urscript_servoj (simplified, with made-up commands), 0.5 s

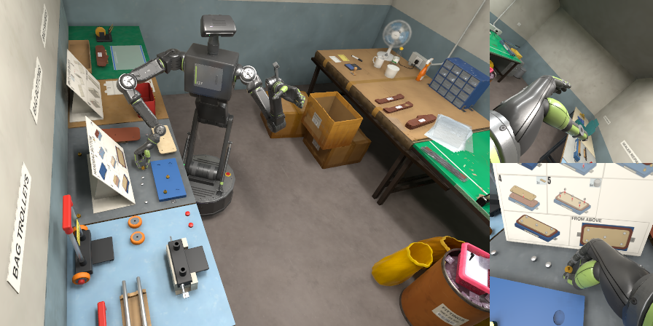R joints 82 35 -128 99 -157 72 -2, 547 -230 27, 53 23 -82, 39 -92 0, 5, tips 15 32 124, 16 60 126, 6 44 65, -9 40 58, -21 41 52. L joints 41 42 15 130 7 -80 102, 472 439 591, 99 -12 8, -10 -97 -22, 96, tips 15 12 123, 21 -106 124, 4 -106 125, -13 -107 122, -28 -104 102. Torso joints 465. Base. Camera 1685 335 1332, -72 -1 -70, -16 98 15
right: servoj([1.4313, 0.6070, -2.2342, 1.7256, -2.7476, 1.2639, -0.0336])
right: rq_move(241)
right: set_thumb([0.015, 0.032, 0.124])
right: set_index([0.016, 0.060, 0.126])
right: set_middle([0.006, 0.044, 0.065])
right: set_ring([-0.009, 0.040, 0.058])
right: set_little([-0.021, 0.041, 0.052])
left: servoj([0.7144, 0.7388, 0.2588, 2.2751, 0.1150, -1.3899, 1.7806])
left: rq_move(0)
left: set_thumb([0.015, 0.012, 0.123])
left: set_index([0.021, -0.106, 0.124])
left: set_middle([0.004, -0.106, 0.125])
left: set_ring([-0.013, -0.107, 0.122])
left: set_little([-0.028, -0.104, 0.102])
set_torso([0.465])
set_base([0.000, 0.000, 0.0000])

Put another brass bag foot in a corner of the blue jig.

right: servoj([1.5003, 0.4526, -2.1809, 1.6525, -2.6470, 1.2156, -0.1685])
right: rq_move(255)
right: set_thumb([0.015, 0.037, 0.123])
right: set_index([0.016, 0.056, 0.125])
right: set_middle([0.006, 0.044, 0.069])
right: set_ring([-0.010, 0.041, 0.061])
right: set_little([-0.021, 0.040, 0.055])
left: servoj([0.7101, 0.7375, 0.2604, 2.2764, 0.1136, -1.3878, 1.7810])
set_torso([0.466])
